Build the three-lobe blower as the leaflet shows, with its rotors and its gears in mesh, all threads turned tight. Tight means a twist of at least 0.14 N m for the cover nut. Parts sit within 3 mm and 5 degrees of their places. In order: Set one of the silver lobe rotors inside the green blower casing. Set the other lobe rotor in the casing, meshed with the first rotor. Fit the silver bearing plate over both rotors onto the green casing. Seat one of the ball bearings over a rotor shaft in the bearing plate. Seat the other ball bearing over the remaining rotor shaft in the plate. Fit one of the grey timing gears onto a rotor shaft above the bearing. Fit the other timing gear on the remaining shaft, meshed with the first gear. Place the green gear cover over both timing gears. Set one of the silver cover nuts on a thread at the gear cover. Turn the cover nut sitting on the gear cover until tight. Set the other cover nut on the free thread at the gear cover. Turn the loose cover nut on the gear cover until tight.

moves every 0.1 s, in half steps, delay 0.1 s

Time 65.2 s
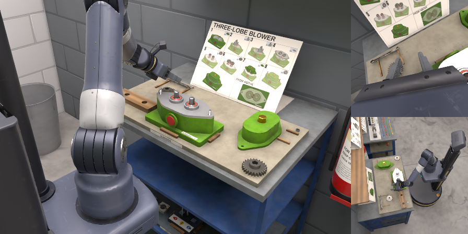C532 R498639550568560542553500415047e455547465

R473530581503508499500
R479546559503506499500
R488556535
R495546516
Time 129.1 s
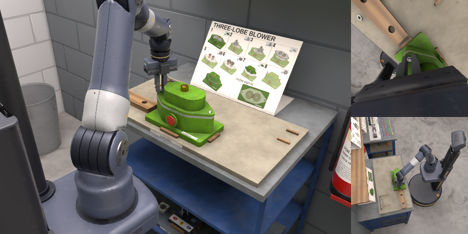C532 R485642524499600500595501531012e466540453

hold
hold
R499498497500500500510
R499498497500500500509
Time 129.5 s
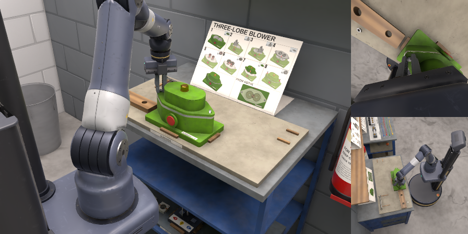C532 R485642524499600500598501520012e466540453

hold
hold
R501500498500492500500
R501500498500452500500
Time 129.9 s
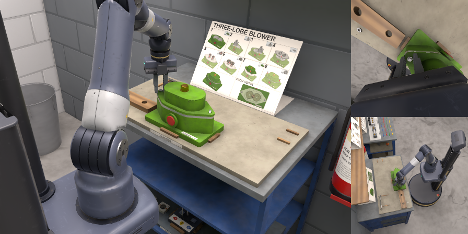C532 R485642524499600500598501520021e466540453

R501498498500408500500
R501498498501386498500
R501498498503384499500
R499500497502382501500
